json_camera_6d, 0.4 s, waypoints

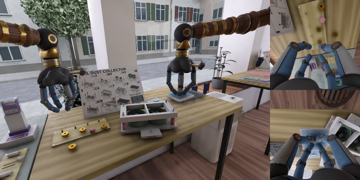R 236 8 673, 6 95 31, -95 -4 30, 19, tips 0 -19 178, 18 -1 178, -1 19 178, -19 0 178. L -327 73 583, 6 95 31, 86 11 -50, 40, tips 0 30 179, 30 0 179, 0 -30 179, -30 0 179. Base. Camera 378, -6 -95 -31
{"right": {"position": [0.236, 0.008, 0.673], "rotation": [-0.294, 0.317, -0.902, -0.954, -0.042, 0.296], "gripper": 0.019, "thumb": [0.000, -0.019, 0.178], "index": [0.018, -0.001, 0.178], "middle": [-0.001, 0.019, 0.178], "ring": [-0.019, 0.000, 0.178]}, "left": {"position": [-0.327, 0.073, 0.583], "rotation": [0.503, -0.296, 0.812, 0.862, 0.105, -0.496], "gripper": 0.040, "thumb": [0.000, 0.030, 0.179], "index": [0.030, 0.000, 0.179], "middle": [0.000, -0.030, 0.179], "ring": [-0.030, 0.000, 0.179]}, "base": [0.000, 0.000, 0.000]}

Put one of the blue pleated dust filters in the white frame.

{"right": {"position": [0.176, 0.021, 0.650], "rotation": [0.193, 0.295, -0.936, -0.980, 0.114, -0.166], "gripper": 0.003, "thumb": [0.000, -0.016, 0.176], "index": [0.013, 0.003, 0.176], "middle": [0.002, 0.014, 0.176], "ring": [-0.013, -0.004, 0.175]}, "left": {"position": [-0.326, 0.072, 0.583], "rotation": [0.503, -0.297, 0.812, 0.862, 0.105, -0.496], "gripper": 0.040, "thumb": [0.000, 0.030, 0.179], "index": [0.030, 0.000, 0.179], "middle": [0.000, -0.030, 0.179], "ring": [-0.030, 0.000, 0.179]}, "base": [0.000, 0.000, 0.000]}
